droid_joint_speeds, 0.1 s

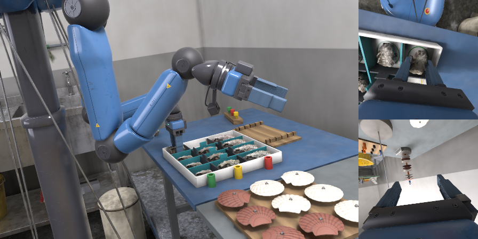R joints 32 -6 142 1 -72 0, 459 -452 327, 77 -47 -43, 52 85 0, 94. L joints -18 -16 120 0 -104 26, 321 139 39, 0 0 -100, -14 99 0, 40. Torso joints 697. Base. Camera 104 -1099 501, 18 95 -26, 97 -22 -13

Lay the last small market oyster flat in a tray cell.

[0.00, 0.00, 0.00, 0.00, 0.00, 0.00, 0.00, 0.01, -0.01, -0.13, 0.00, 0.13, -0.01, 0.62, 0.000, 0.000, 0.000, 0.00]
